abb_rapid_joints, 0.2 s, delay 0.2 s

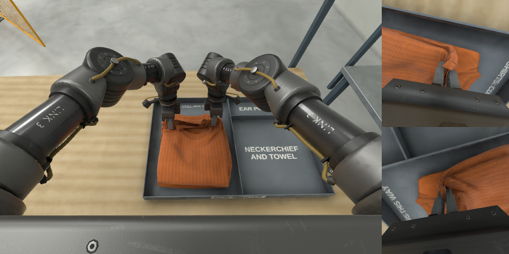R joints 76 -10 -136 31 -62 38 52, 575 -101 59, -23 0 -97, -97 1 23, 7. L joints 78 -7 -129 41 -62 29 55, 558 86 60, -23 0 -97, 97 -1 -23, 9. Torso joints 866. Base. Head 0 58. Camera 119 0 748, 53 0 -85, 0 -100 0
T_ROB_R: MoveAbsJ [76.2,-10.3,-136.3,30.9,-61.6,37.8,51.8], vmax, fine, tool0;
T_ROB_R: g_MoveTo 6.7;
T_ROB_L: MoveAbsJ [77.8,-7.2,-129.1,40.9,-62.4,29.4,54.6], vmax, fine, tool0;
T_ROB_L: g_MoveTo 8.6;
Set_torso [866.3];
Set_base [0.0,0.0,0.0];
Set_head [-0.1,58.0];

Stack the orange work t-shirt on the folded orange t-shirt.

T_ROB_R: MoveAbsJ [76.4,-7.2,-130.1,36.2,-60.5,27.9,52.5], vmax, fine, tool0;
T_ROB_R: g_MoveTo 5.7;
T_ROB_L: MoveAbsJ [77.7,-4.5,-125.8,46.5,-60.1,20.9,57.4], vmax, fine, tool0;
T_ROB_L: g_MoveTo 5.3;
